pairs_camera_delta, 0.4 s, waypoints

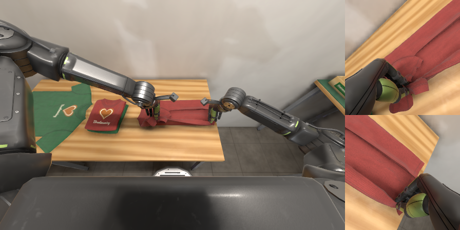R 210 28 631, -1 79 61, -1 -61 79, 0, tips 15 40 125, 23 50 125, 3 49 124, -13 47 122, -28 49 109. L -80 6 584, 0 75 66, -1 66 -75, 0, tips 15 -38 125, 22 -51 126, 4 -50 125, -13 -47 122, -28 -49 110. Base. Head 0 58. Camera 596, 0 -53 -85

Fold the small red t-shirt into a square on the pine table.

R: position x=+1 y=-1 z=+1 rotation rx=-1.0 ry=+0.0 rz=+0.0 thumb thumb_x=+4 thumb_y=+30 thumb_z=-14 index index_x=-4 index_y=-17 index_z=-7 middle middle_x=+1 middle_y=-6 middle_z=-3 ring ring_x=+0 ring_y=+0 ring_z=+0 little little_x=+0 little_y=+0 little_z=+0 | L: position x=-1 y=-4 z=+2 rotation rx=-1.1 ry=+0.2 rz=+0.5 thumb thumb_x=+4 thumb_y=-32 thumb_z=-16 index index_x=-3 index_y=+19 index_z=-9 middle middle_x=+0 middle_y=+8 middle_z=-5 ring ring_x=+0 ring_y=+0 ring_z=+0 little little_x=+0 little_y=+0 little_z=+0 | base forward=+0 left=+0 turn_left=+0.0
